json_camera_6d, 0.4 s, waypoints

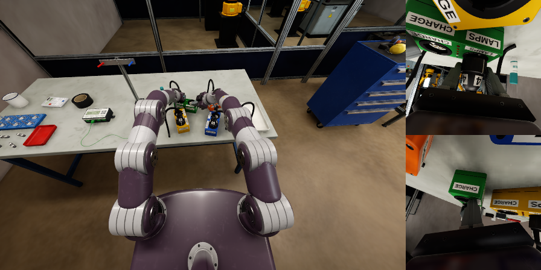R -59 -209 907, -65 2 76, -23 95 -22, 0. L -156 -262 926, 8 -24 97, -99 -8 6, 54. Camera 695, 0 -58 -81
{"right": {"position": [-0.059, -0.209, 0.907], "rotation": [0.722, 0.316, 0.616, -0.226, 0.949, -0.222], "gripper": 0.000}, "left": {"position": [-0.156, -0.262, 0.926], "rotation": [-0.065, 0.966, 0.250, -0.995, -0.082, 0.059], "gripper": 0.054}}

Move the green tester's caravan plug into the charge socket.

{"right": {"position": [-0.059, -0.198, 0.917], "rotation": [0.733, 0.321, 0.600, -0.216, 0.946, -0.242], "gripper": 0.000}, "left": {"position": [-0.154, -0.263, 0.927], "rotation": [0.111, 0.959, 0.261, -0.985, 0.141, -0.099], "gripper": 0.044}}
